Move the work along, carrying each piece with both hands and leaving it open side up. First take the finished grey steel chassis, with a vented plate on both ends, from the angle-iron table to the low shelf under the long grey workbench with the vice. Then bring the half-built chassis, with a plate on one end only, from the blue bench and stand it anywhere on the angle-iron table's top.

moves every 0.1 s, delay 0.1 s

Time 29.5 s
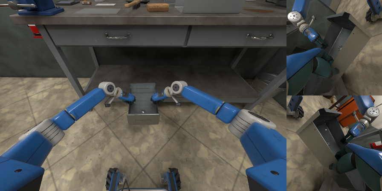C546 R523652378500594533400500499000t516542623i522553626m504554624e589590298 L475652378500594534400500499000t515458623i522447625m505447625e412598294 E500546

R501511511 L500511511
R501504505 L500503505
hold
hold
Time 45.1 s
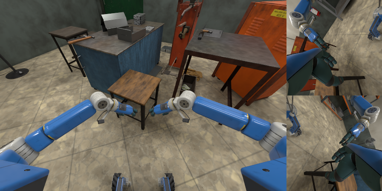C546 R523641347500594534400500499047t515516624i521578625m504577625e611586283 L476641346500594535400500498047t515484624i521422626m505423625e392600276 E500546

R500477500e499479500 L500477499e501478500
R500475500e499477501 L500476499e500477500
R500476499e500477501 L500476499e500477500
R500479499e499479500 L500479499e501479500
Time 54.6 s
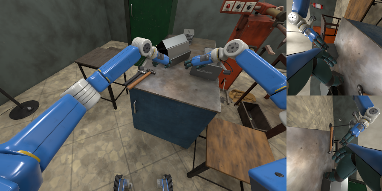C546 R574589396506576564400500509047t515516624i521578625m504577625e615565289 L526589401506576564400500509047t515484624i521422626m505423625e445570317 E500546

B563506454
B567507451
B566507451
B567507451
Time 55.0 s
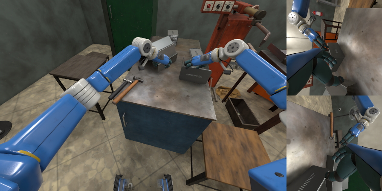C546 R574590396505577564400500509047t515516624i521578625m504577625e615565287 L526590400506577564400500509047t515484624i521422626m505423625e443569311 E500546

B565507452
B560506456
B555506460
B548506464
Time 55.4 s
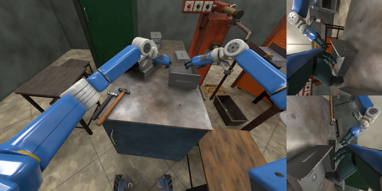C546 R574590396505577564400500509047t515516624i521578625m504577625e616565287 L526590400506577564400500509047t515484624i521422626m505423625e445569316 E500546

B541505469
B532504477
B522503484
B512502490
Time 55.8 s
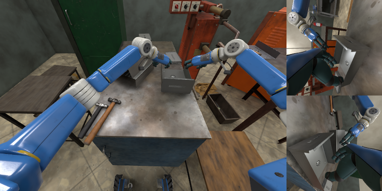C546 R574590396505577564400500509047t515516624i521578625m504577625e615565287 L526590400506577564400500509047t515484624i521422626m505423625e444569315 E500546

hold
hold
hold
hold
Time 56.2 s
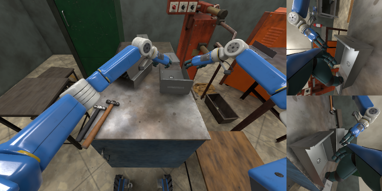C546 R574589396505576564400500509047t515516624i521578625m504577625e615565288 L526589400506576564400500509047t515484624i521422626m505423625e444569317 E500546

hold
R500506500t500505500i500495500m500495500 L500506500t500495500i500505500m499504500
R501514500 L501514500
R503528502t500505500i500495500m500495500 L503528501i500505500m500504500
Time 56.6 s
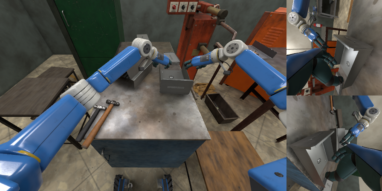C546 R574592396505577564400500509041t515519624i521574625m504574625e615566288 L526593401506576564400500509041t515482624i521426626m504425625e445571316 E500546

R504537504t500504500i500495500m500496500 L504537504500499500500t500496500i500505500m500504500
R504542507t500504500 L504542506t500496500m500504500
R504538510t500499500i500499500m501500500 L504538510
R502531513t500507499i500495499m500497499 L503531513i500503499m500501500
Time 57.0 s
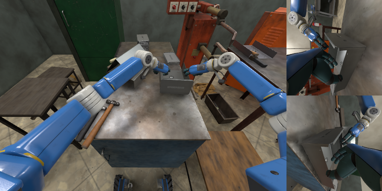C546 R576609399505577564400500509033t515522624i521570625m504570625e611574289 L528609403505577564400500508032t515477624i521430626m504430625e450576314 E500546

R501524515t500502500i500499500m500499500 L501524514t500491498i499507498m500503499
R500516513t500506499i500495499m500497499 L500516512t500498500i500502500m500501500
R499509508500499499500t500498500i500501500m500501500 L500509508t500493499i500504500m500503500
Rt500499500i500502500 L499502503t500503501i500496501m500499501
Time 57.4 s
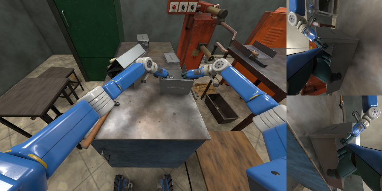C546 R576617405505577564400500508026t515526624i521567625m504568625e605577293 L529617409505577564400500508025t515473624i521434625m504431625e458574313 E500546

R499499500t500498501m500501501 Lt500503501
R499498499
Li500498500
hold
Rt500506500i500496501m500495500 Lt500494500i500505500m500505500
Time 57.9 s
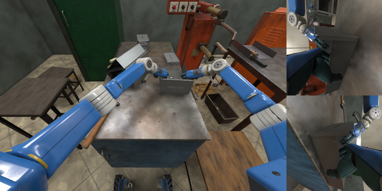C546 R576617405505577564400500508030t515524625i521569625m504570625e605577294 L529617409505577564400500508030t515475625i521431625m504431625e459574313 E500546

L499498498i500504500
Rt500506500i500495500m500494500 Li500504500m500505500
Rt500505500i500493500m500494500 Lt500495500i500505500m500505500
Rt500504500i500493500m500494500 Lt500496500m500505500
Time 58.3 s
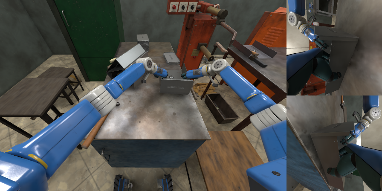C546 R576617405505577564400500508020t515530625i521565626m504564626e605577294 L529617409505577564400500508019t515470625i521435625m504436625e459574313 E500546

Rt500504500i500494500m500494500 Lt500496500i500505500m500505500
Rt500505500i500493500m500494500 Lt500495500i500505500m500505500
Rt500505500i500493500m500494500 Lt500495500i500505500m500505500
Rt500505500i500493500m500494500 Lt500495500i500505500m500506500
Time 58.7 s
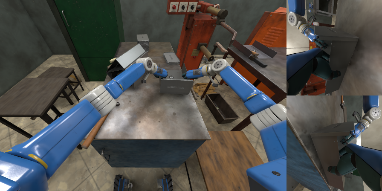C546 R576617405505577564400500508005t515536625i521556626m504556626e605577294 L529617409505577564400500508007t515464625i521442625m504442626e459574313 E500546

Rt500505500i500495499m500499499 Lt500495500i500505500m500506500
Rt500505500i500498499m500500499 Lt500495500i500506500m500501500
Rt500503499i499494498m500497499 Lt500497499i500503499m500503499
Rt501515494i498486495m501492497 Lt501487494i499509495m501506496
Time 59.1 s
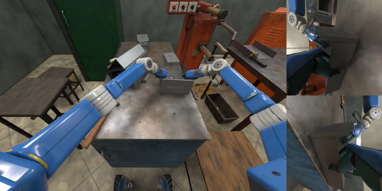C546 R576617405505577564400500508000t515540625i522555626m504555626e605577294 L529617409505577564400500508000t516460625i521445626m504445626e459574313 E500546

Rt503526487i497477490m501487495 L498499499t503475487i499517491m501511494
R500495498t504532482i497473486m501486493 L498496498t504468482i498522488m501513492
R500490497 L498490497t504470483
R501481495t504532482 L498482494m500512494
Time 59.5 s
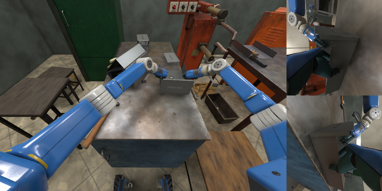C546 R576617405505577564400500508000t516542624i522552626m504552626e605577293 L529617409505577564400500508000t517457623i523446625m505446625e458574313 E500546

R501470492501501500500e511487496 L498470491
R500462484 L498463484t503471484
R500460475 L498460475
R500460466 L498461465
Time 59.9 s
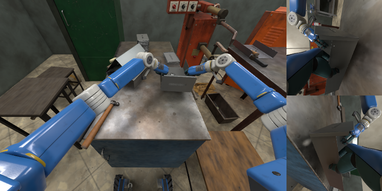C546 R576607401505577564400500508000t516542624i522552626m504552625e609573291 L529607405505577564400500508000t516457623i522446625m503446625e453574314 E500546

R500461458 L498461458
R497463454 L495464454
R491468454e523480470 L490468454e469501498
R481475458500499500500e518481475 L480476456500499500500
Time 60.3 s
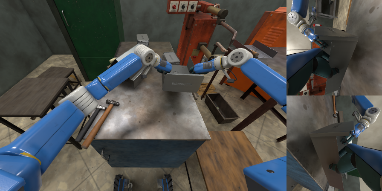C546 R575593383505577564400500508000t516542624i522552626m504552625e623565276 L527593387505576564400500508000t516457623i522446625m503446625e437576314 E500546

R471482461500498500500 L469483458500498500500
R463488464500498500500 L461489460
R459491464500498500500 L457491461500498499500
R457493465500498500500 L456493461500497500500
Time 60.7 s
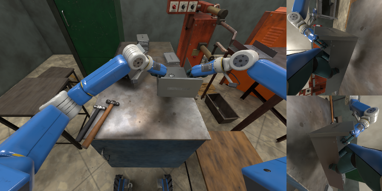C546 R561589369504577564400500506000t516542624i522552626m504552626e627560270 L514588371504576564400500506000t516457623i522446625m503446625e420580309 E500546

R457494464500498500500 L456494460500497500500
R457493464500498500500 L456493461500497500500
R458493465501498500500 L457494461i497522489m502513493
R458493466501498500500 L457494462500498500500
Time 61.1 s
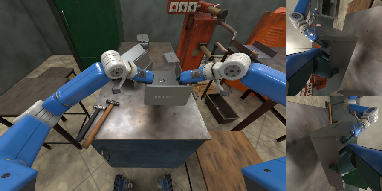C546 R547588357502577564400500503000t516541624i522552626m504552625e627559270 L499588358502576564400500503000t516457623i522446625m503446625e408583302 E500546

R460494467500498500500 L459494464500498500500
R466494472500498500500 L465494469500498500500
R475495479 L474495476500498501500
R485496487500499500500 L485496486
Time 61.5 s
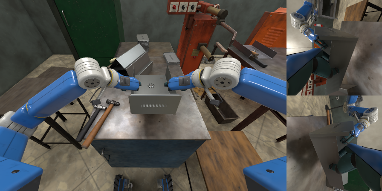C546 R531586345500576564400500500000t516541624i522552626m504553626e625561275 L484586344501577564400500501000t516457623i522446625m503446625e391583289 E500546

L493497493
hold
R500496498
hold
R500496498
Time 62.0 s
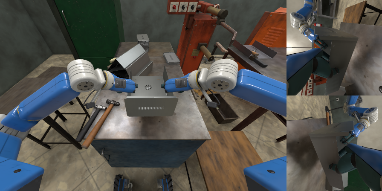C546 R529586343500577564400500500000t516541624i522552626m504552625e624561276 L482587343500577564400500500000t516457623i522446625m503446625e389582288 E500546

B494500500
B483501500
B470502500
B459502500
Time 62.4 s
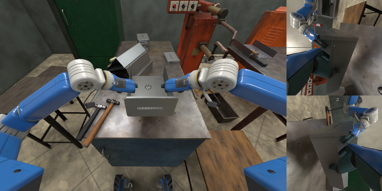C546 R529587343499577564400500500000t516541624i522552626m504552625e624561272 L482587342500577564400500500000t516457623i522446625m503446625e389582284 E500546

B451502500
R500495496t504532483m501486493 L499495496 B444502501
B438503501
B436503500
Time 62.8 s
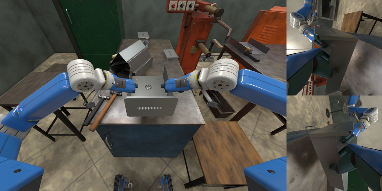C546 R529586343499577564400500499000t516541624i522552626m502552626e624561271 L482586342500577564400500500000t516457623i522446625m503446625e389582283 E500546

B437503500
B439503501
B444502501
Li498523488m502514493 B450502500
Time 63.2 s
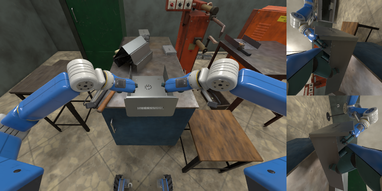C546 R529586343499577564400500499000t516541624i522551626m501552626e624561273 L482586343500577564400500500000t516457623i522446625m503446625e389582285 E500546

B460502500
L500498500 B471502500
B482501500
Rt503532483m504486492 Lm504514492 B493499500
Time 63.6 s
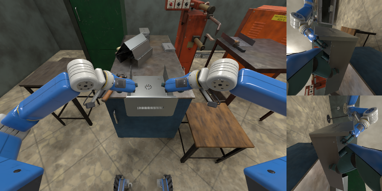C546 R529586343499576564400500499000t516541624i522551626m501552626e625561276 L482586343500576564400500500000t515457623i520447625m501446625e389582288 E500546

B500497500
B502493500
B501488500
B500483500
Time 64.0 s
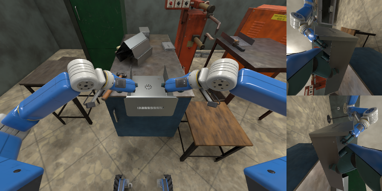C546 R530586343500577564400500499000t516541624i522552626m502552626e626561275 L483586343500577564400500500000t515457623i520447625m501446625e391582288 E500546

B500478500
B500474500
B500470500
B500466500
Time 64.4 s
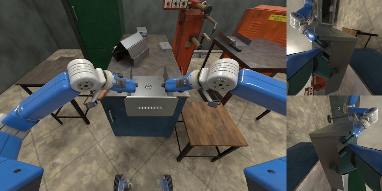C546 R530586343500577564400500499000t516541624i522552626m503552626e627561276 L483586343500577564400500500000t515457623i520447625m501446625e392582288 E500546

B500462500
B500458500
B500454500
B500450499
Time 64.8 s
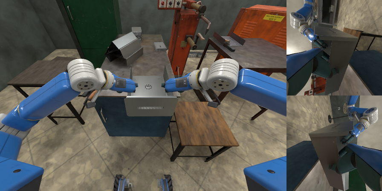C546 R530586343500577564400500500000t516541624i522552626m503552626e628561276 L483586343500577564400500500000t515457623i520447625m501446625e393582288 E500546

Lt504471485i499522488m504515492 B500446499
Rt502532483i496474486m503485491 B500443500
B500441500
B500439499
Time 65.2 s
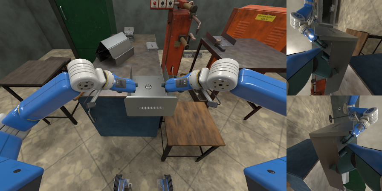C546 R530586343500577564400500499000t516541624i522552626m502552626e625561276 L483586343500577564400500500000t515457623i521447625m501447625e390582288 E500546

B500437499
B500434500
B500431500
B500430499
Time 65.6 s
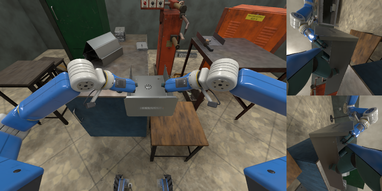C546 R530586343500577564400500499000t516541624i522551626m502552625e629561276 L483586343500577564400500500000t515458623i521447625m501447625e394582288 E500546

B501428499
B501427500
B500427500
B500425499
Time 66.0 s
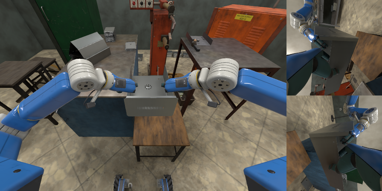C546 R529586343499577564400500499000t516541624i522551626m502552625e629561276 L482586343500577564400500500000t515458623i521447625m501447625e393582288 E500546

B500426499
B500425500
B500425500
Rt501531483m503484490 Li498522488m504515491 B500426499
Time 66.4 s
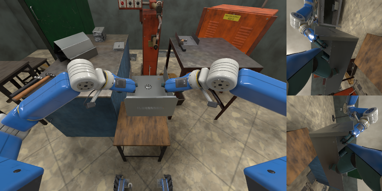C546 R529586343499577564400500499000t516541624i522551626m502552625e629561276 L482586343500577564400500500000t515458623i521447625m501447625e393582288 E500546

B500427499
B500427499
Rm501486491 Lt503471484m501513493 B500429500
B500431500
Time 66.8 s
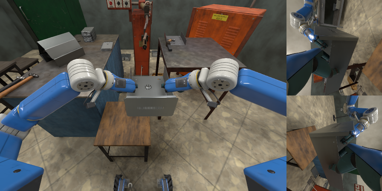C546 R529586343499577564400500499000t516541624i522551626m504552625e629561276 L482586343500577564400500500000t515458623i521447625m505447625e393582288 E500546

B500433499
Rm499487492 Lm503515491 B500435499
B501437500
Rm498488493 B501440500
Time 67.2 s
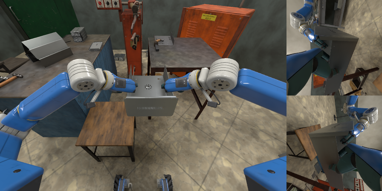C546 R529586343499577564400500500000t516541624i522551626m508552625e628561276 L482586343500577564400500500000t515457623i521447625m503447625e392582288 E500546

Rm496489494 Lm501512493 B500443500
B500447499
Rt503532484m501486492 Lm499511494 B500450499
Lm499510495 B500453500
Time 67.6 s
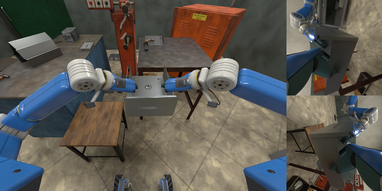C546 R529586343499577564400499500000t515541624i522551626m503552625e624561276 L482586343500577564400500500000t515457623i521447625m506447625e389582288 E500546

B500456500
Rt502532483m499487493 Lm501512493 B500460500
B500465500
Lm499511495 B500469500
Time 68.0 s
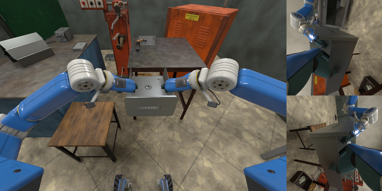C546 R529586343499577564400499500000t515541624i522551626m504552625e625561276 L482586343500577564400500500000t515457623i521447625m507447625e390582288 E500546

Rt503532483m502485491 Lm497509496 B500473499
B500478499
Lt504471485m499511494 B500482500
Rm500487492 Lm500513493 B500486500
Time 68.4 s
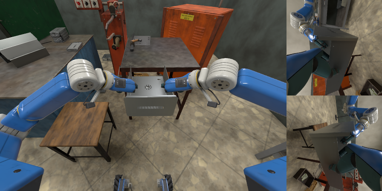C546 R529586343499577564400499499000t516541624i522551626m505552625e623561276 L482586343500577564400500500000t515457623i521447625m505446625e388582288 E500546

B500491500
hold
Lm502514492 B503499500
B510499500
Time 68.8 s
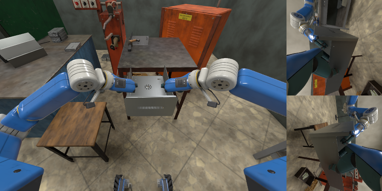C546 R529586343499577564400499499000t516541624i522551626m504552625e623561276 L482586343500577564400500500000t515458623i521447625m502447625e388582288 E500546

B519498500
B527496500
B535494500
B542494500
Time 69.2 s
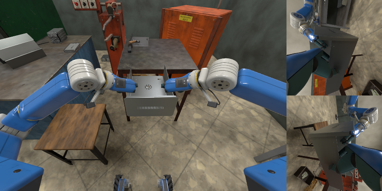C546 R529586343500577564400500499000t516541624i522551626m504552625e625561277 L482586343500577564400500500000t515458623i521447625m502447625e390582289 E500546

B550493500
B556492500
B560492500
B565491500
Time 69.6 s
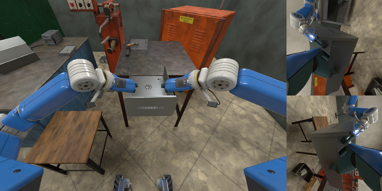C546 R529586343499577564400500500000t516541624i522551626m504552625e625561280 L482586343500577564400500500000t515458623i521447625m502447625e390582292 E500546

B566491500
B569490500
B568490500
B569490500
